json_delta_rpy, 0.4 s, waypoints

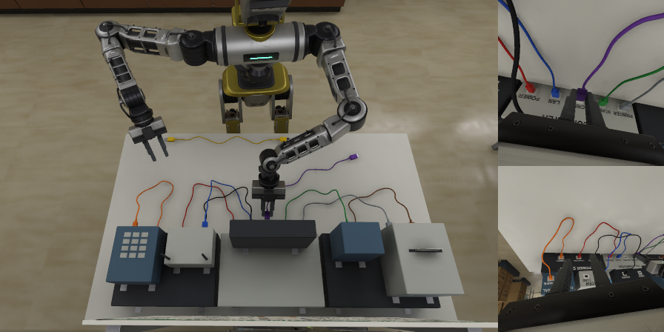R 359 -370 976, 56 20 -80, -35 94 -1, 33. L 556 -12 860, 56 -6 -82, 10 99 0, 17. Base. Camera 861 -89 1864, -44 2 -90, 8 100 -1

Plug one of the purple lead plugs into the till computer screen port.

{"right": {"position": {"x": 0.0, "y": 0.1, "z": -0.2}, "rotation": {"roll": 0.1, "pitch": 0.0, "yaw": 0.0}}, "left": {"position": {"x": 37.4, "y": -1.7, "z": -23.6}, "rotation": {"roll": -0.3, "pitch": -0.7, "yaw": 0.8}, "grip": 0.00}, "base": {"forward": 0.0, "left": 0.1, "turn_left": 0.0}}
